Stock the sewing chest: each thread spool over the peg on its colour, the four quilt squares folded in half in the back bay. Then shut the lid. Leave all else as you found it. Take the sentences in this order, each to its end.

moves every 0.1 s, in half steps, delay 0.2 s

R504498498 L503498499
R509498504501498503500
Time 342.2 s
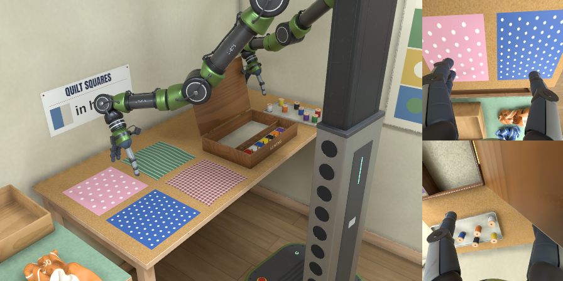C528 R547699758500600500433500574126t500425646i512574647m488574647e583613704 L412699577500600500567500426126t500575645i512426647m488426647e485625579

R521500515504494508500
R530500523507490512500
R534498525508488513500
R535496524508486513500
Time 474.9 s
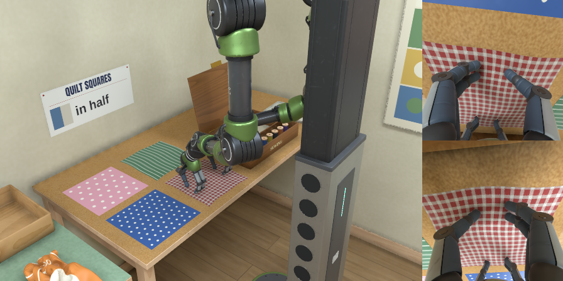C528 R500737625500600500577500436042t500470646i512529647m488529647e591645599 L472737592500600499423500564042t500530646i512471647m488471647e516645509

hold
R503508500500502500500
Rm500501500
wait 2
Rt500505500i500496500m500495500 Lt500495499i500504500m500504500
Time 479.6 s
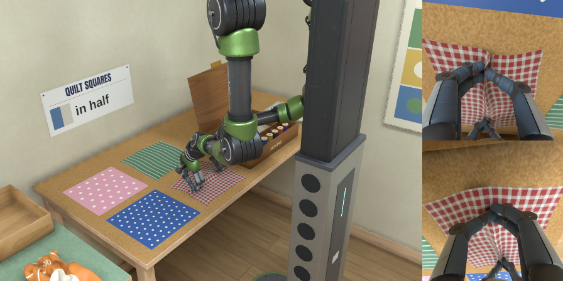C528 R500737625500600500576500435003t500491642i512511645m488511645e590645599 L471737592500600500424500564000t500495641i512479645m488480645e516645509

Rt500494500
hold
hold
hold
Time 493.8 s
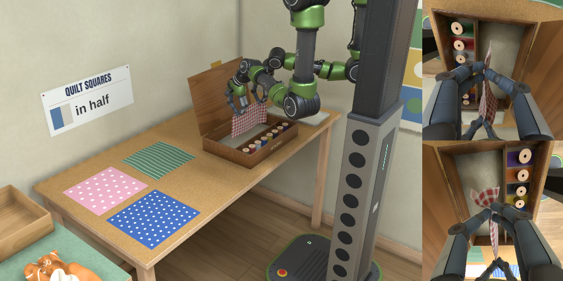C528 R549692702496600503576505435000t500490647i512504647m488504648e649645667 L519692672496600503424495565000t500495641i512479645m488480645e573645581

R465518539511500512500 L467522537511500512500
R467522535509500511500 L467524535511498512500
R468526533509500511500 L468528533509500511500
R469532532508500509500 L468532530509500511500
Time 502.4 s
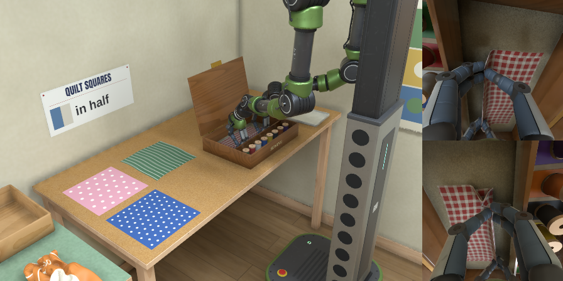C528 R551732702497600503576504436000t500490647i512504647m488504648e644645668 L520733673496600503424495564000t500495641i512480645m488480645e570645587

R503500497497500497500 L511510488
R503500497
Li500519493
L505506491
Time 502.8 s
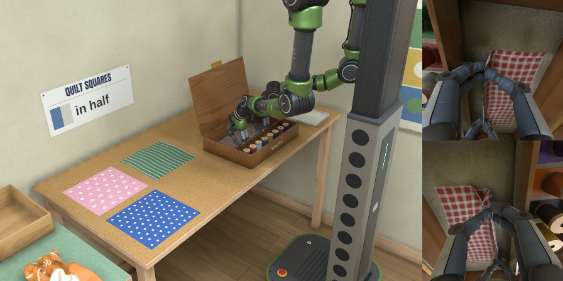C528 R551732702500600500576500435000t500490647i512504647m488504648e642645669 L521733672498600502424497565000t500495641i512480645m488480645e570645587

Lm500520492
Rt500534478i500474485 Lt500479485
Rt500526484i500481489m500481489 Lt500487491i500516495m500517495
Rt500509494i500497496m500497496 Lt500505500i500510499m500510499
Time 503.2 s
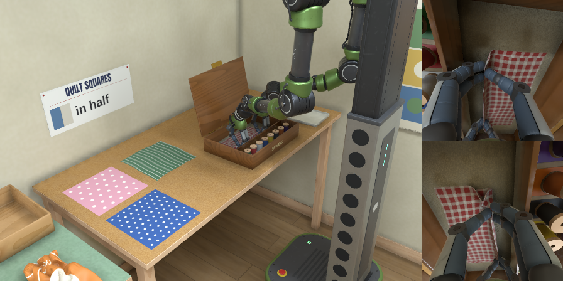C528 R551732702500600500576500435000t500490647i512504647m488504648e642645669 L522733672498600501424498564000t500495641i512480645m488480645e570645587

Rt500495498i500510499m500511499 Lt500520504i500504501m500504501
Rt500492500i500512500m500513500 Lt500522504m500502501
Rt500490501i500513501m500514501 Lt500520503i500500501
Rt500495501i500512501 Lt500508501i500499501
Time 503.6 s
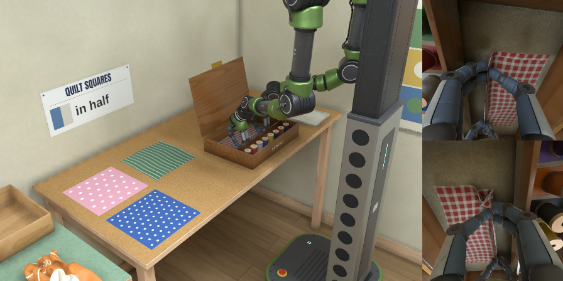C528 R551732702500600500576500435002t500489644i512508645m488508646e642645669 L522734671498600502424497564005t500507644i512484646m488485646e570645587

Ri500510501m500509501 Lt500501500
Ri500508501
Ri500507501m500506500
hold
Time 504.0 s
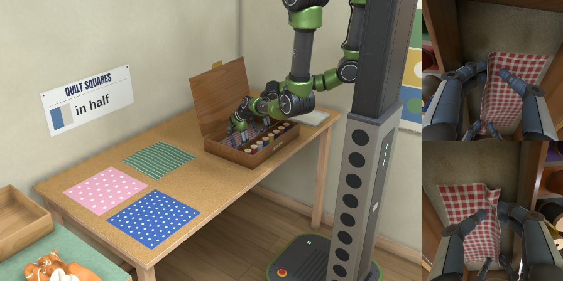C528 R550732703500600500576500436019t500482646i512517646m488518647e642645669 L522734671497600502424497564018t500518645i512483647m488484647e571645586

Rm500504500
Ri500504501m500503501
Ri500503501m500502501
Ri500501501m500501501
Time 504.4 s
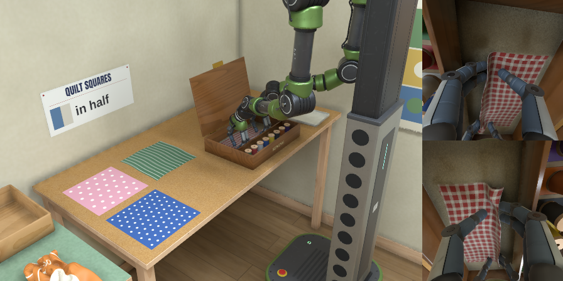C528 R551732702500600500576500435020t500482646i512520646m488519646e642645669 L522734671497600502424497564017t500518645i512483647m488484647e571645586

hold
R504492498i500499500m500499500 L504492498
R504482498i500499500m500499500 L504480498500500497500
R504466498i500498500m500499500 L505462497498500496500
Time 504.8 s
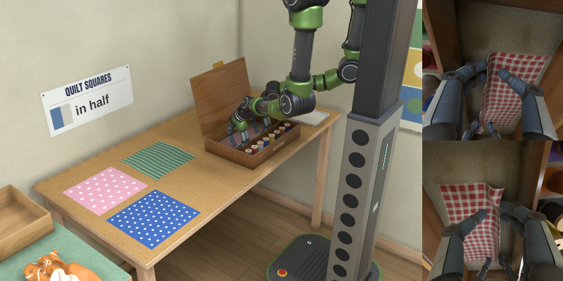C528 R551732702500600500576500435021t500482646i512520647m488520647e642645669 L522734671497600502424497564017t500518645i512483647m488484647e571645586

R503450497i500497500m500498500 L505448494497500495500
R501440499m500498500 L505436494
R500434497 L505432494497500497500
R500434500 L504430496
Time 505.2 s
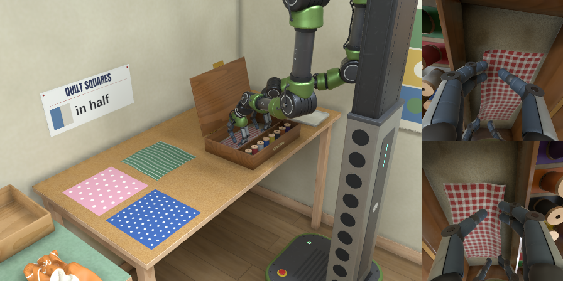C528 R552727702500600500576500435019t500482646i512518647m488518647e644645668 L522728671499600501424499564017t500518645i512483647m488484647e571645585

R500434500 L503428497
R499434501 L503428500
R497432503 L503430500
R496440502 L501436499
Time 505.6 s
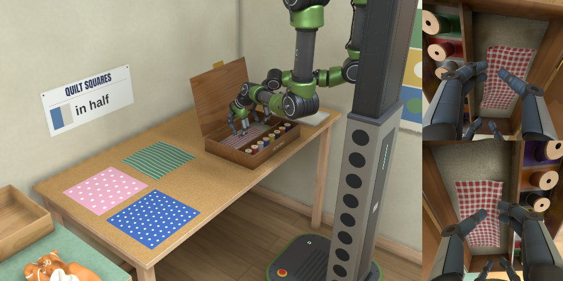C528 R551716702500600500576500435018t500482646i512517647m488517647e646645667 L523717670500600500423500564017t500518645i512483647m488484647e573645582

R497450500 L501448499
R499466501 L501464499
hold
hold
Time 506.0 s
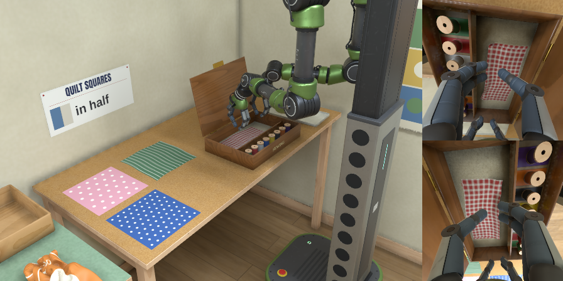C528 R551707703500600500576500435018t500482646i512517647m488517647e647645667 L523707670500600500424500564017t500518645i512483647m488484647e573645581

hold
R501498499
hold
L501498499
hold
B500503500
B500510500
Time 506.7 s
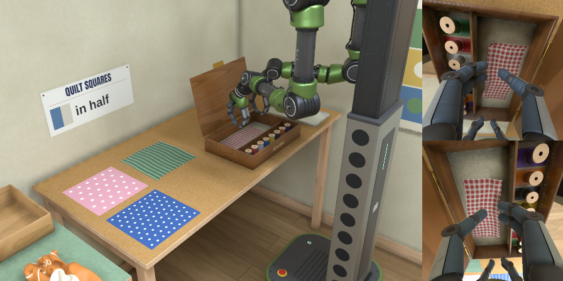C528 R550706703500600500576500435018t500482646i512517647m488517647e647645667 L523706670500600500424500564017t500518645i512483647m488484647e573645581

B500520500
B500529500
B500538500
B500546500
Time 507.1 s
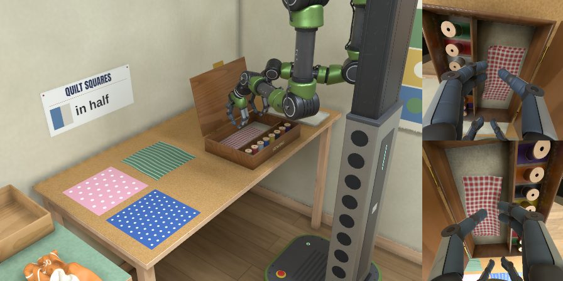C528 R549706701500600500576500435018t500482646i512517647m488517647e644645664 L521706668500600500424500564017t500518645i512483647m488484647e571645578

B500552500
B500557500
B500560500
B500563500
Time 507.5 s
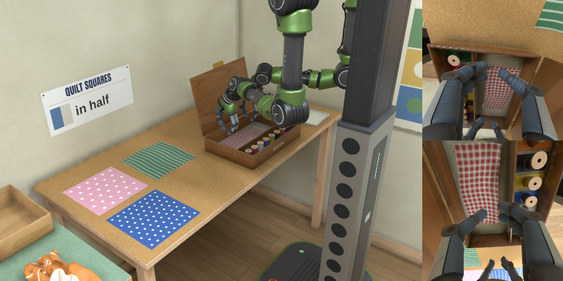C528 R535706685500600500576500435018t500482646i512517647m488517647e632645650 L508706653500600500423500564017t500518645i512483647m488484647e558645563

B500565500
B500565500
B500563500
B500560500
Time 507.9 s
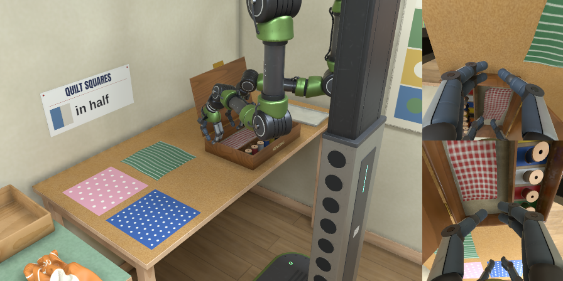C528 R518706665500600500576500435018t500482646i512517647m488517647e614645629 L490706632500600500424500564017t500518645i512483647m488484647e541645542

B500556500
B500551500
B500544500
B500536500
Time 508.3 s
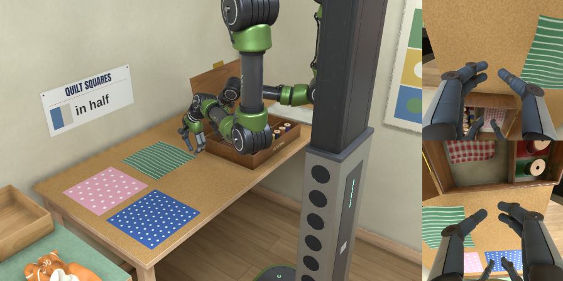C528 R500706644500600500576500435018t500482646i512517647m488517647e597645609 L473706611500600500424500564017t500518645i512483647m488484647e523645522

B500528500
B500519500
B500510500
hold
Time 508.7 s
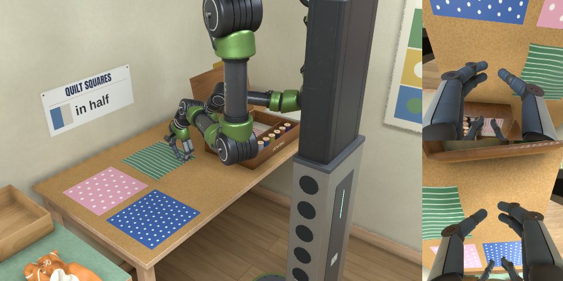C528 R490706631500600500576500435018t500482646i512517647m488517647e586645596 L462706599500600500424500564017t500518645i512483647m488484647e513645510

hold
hold
hold
hold
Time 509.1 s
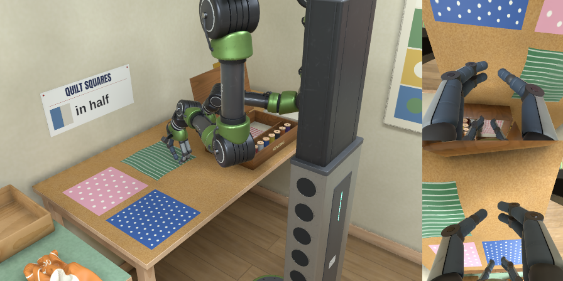C528 R488706630500600500576500435018t500482646i512517647m488517647e585645594 L461706597500600500424500564017t500518645i512483647m488484647e511645508

R497498497 L497498497t500501500i500499500m500499500
R483494504t500491500i500508500m500508500 L483496504t500509500i500491500m500490500
R467492513t500487500i500513500m500513500 L467492513t500513500i500486500m500486500
R442486526 L441486527
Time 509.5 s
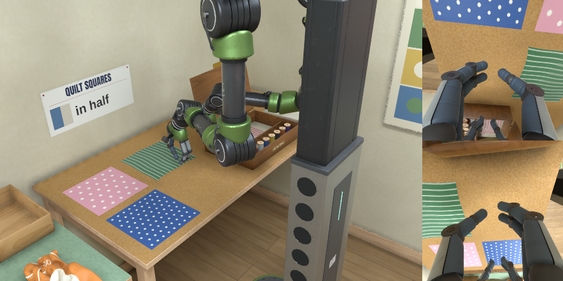C528 R488706630500600500576500435018t500482646i512517647m488517647e585645594 L461706597500600500424500564018t500518645i512483647m488484647e511645508

R421484537 L420482539i500493500
R408480546 L408480546
R405480552 L405482552t500501500
R411482558 L408482558
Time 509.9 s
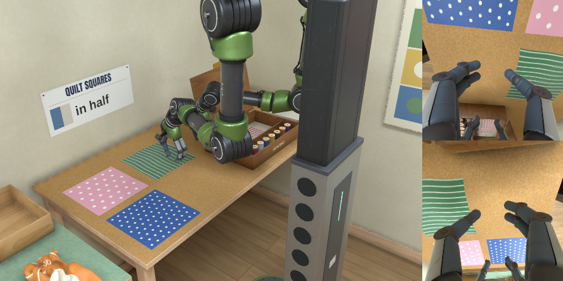C528 R481704633500600500576500435042t500470646i512529647m488529647e576645597 L453704601500600500423500564043t500530645i512470647m488471647e508645514

R417484563 L414484563
R422486570 L422486570
R425486575500500500500 L428488575500500500500
R429488579 L431490580
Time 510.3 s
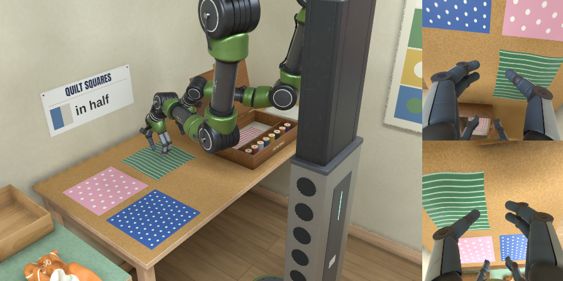C528 R466702642501600500576499435044t500469646i512530647m488530647e561643602 L438702610500600500424500564044t500531645i512470647m488470647e499643527

R430490582499500499500 L433490585499500499500
R433492585 L437492589
R435492584 L441492590499500499500
R446494575500500500500 L454492579
